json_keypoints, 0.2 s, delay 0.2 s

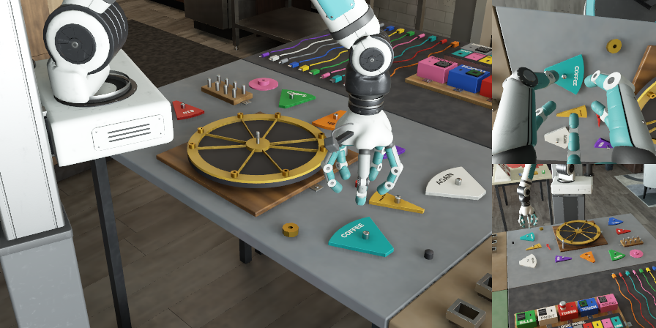R 470 -237 119, 0 0 -100, 52 85 0, 71, tips 0 -51 147, 39 -13 147, 23 32 147, -23 32 147, -39 -13 147. Base. Camera -122 -1047 725, 36 79 -50, 91 -42 -2
{"arm": {"points": [470.2, -237.5, 239.5, 446.2, -276.3, 119.4, 493.8, -198.3, 119.5], "thumb": [0.0, -51.3, 147.1], "index": [39.0, -12.6, 147.1], "middle": [23.4, 32.3, 147.1], "ring": [-23.4, 32.3, 147.1], "little": [-39.0, -12.6, 147.1]}, "base": [0.0, 0.0, 0.000]}

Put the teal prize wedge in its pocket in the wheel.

{"arm": {"points": [472.4, -248.9, 206.7, 453.7, -271.0, 86.8, 491.1, -227.6, 86.7], "thumb": [0.0, -32.9, 146.1], "index": [20.1, -6.4, 146.2], "middle": [12.5, 16.8, 146.2], "ring": [-12.5, 16.8, 146.2], "little": [-20.1, -6.4, 146.2]}}
